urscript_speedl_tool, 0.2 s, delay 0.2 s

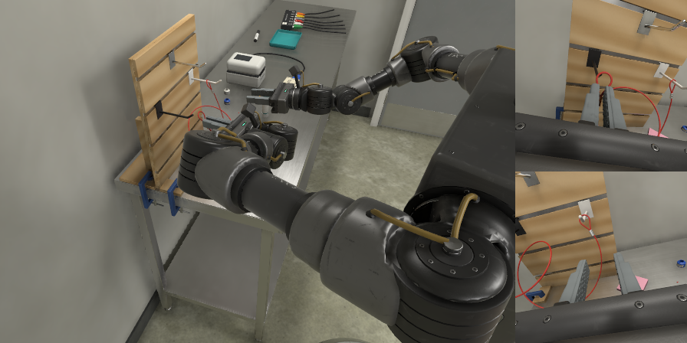R 6 591 1000, -95 14 30, 30 0 95, 36. L -108 552 794, -88 7 46, 47 0 89, 8. Base. Camera 1652, 2 67 74, 100 -3 0

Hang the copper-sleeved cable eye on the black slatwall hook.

speedl(in_tool([0.000, 0.000, 0.000, 0.00, 0.00, 0.00]), a=5) # right
rq_move(170) # right
speedl(in_tool([-0.031, -0.011, 0.054, 0.01, 0.35, 0.00]), a=5) # left
rq_move(255) # left
set_base([0.000, 0.000, 0.00])
